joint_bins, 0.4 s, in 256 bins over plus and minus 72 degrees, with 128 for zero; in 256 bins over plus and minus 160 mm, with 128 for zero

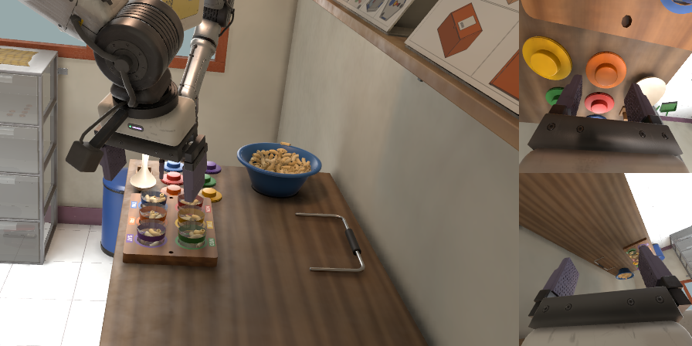R joints 46 113 -70 123 113 -60 -84, 255 -507 472, 2 31 -95, -100 7 0, 94. L joints -21 65 -74 104 -10 -38 22, -27 384 64, 0 -1 -100, -93 -36 0, 67. Torso joints 629. Base. Camera 503 -1142 775, -17 91 -39, 96 24 13

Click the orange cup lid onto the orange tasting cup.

128 128 128 128 128 128 128 255 129 125 128 123 129 130 127 169 128 128 128 128
